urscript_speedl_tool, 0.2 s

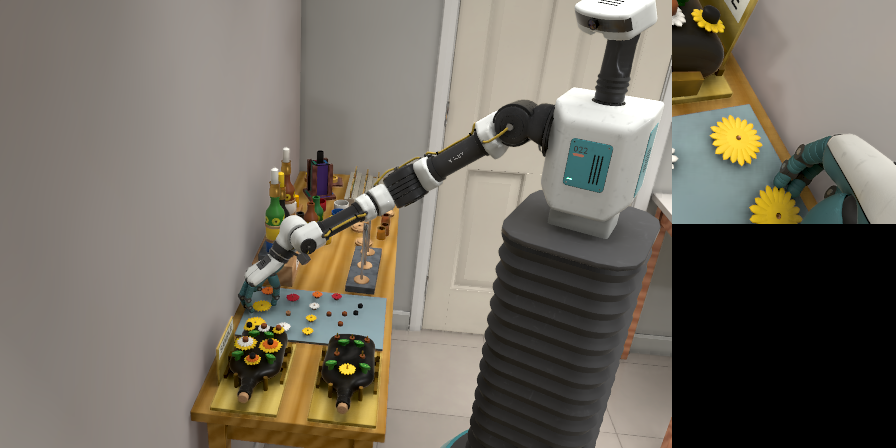R -167 962 1428, 0 100 0, -90 0 -44, 50, tips 15 13 124, 24 78 125, 6 78 125, -10 40 66, -21 40 59. Base. Camera 977, 2 45 89, 100 -4 0

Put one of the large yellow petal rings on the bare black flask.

speedl(in_tool([0.003, 0.001, -0.013, 0.00, 0.00, 0.00]), a=5)
rq_move(165)
set_thumb([0.005, 0.006, 0.000])
set_index([0.002, -0.017, -0.005])
set_middle([0.000, -0.014, -0.001])
set_ring([0.000, 0.000, 0.000])
set_little([0.001, 0.000, -0.007])
set_base([0.000, 0.000, 0.00])
